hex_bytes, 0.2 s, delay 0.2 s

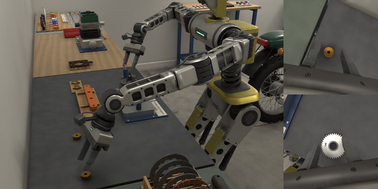R -77 575 1611, -31 86 -39, -78 1 63, 52. L -183 585 784, -45 87 -22, -45 0 90, 48. Base. Camera 648, -1 42 91, 100 1 0

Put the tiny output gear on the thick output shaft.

78180B8E480080080088080080080080080080090F800800800
